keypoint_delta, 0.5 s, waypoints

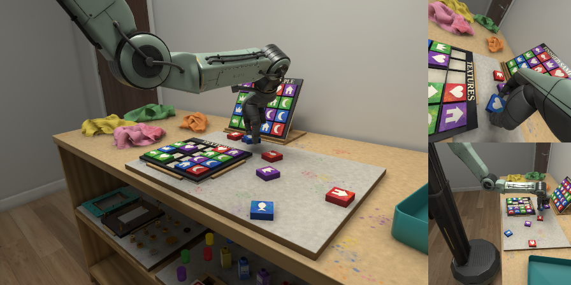R 107 279 859, 0 100 -1, -15 1 99, 24, tips 19 25 148, 20 85 150, 8 52 83, -13 49 74. Base. Camera 348, -2 33 94, 100 5 0

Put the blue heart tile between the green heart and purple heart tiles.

R454491496475499508509501474t500506499i501494499m500501497r500501497 B500500500
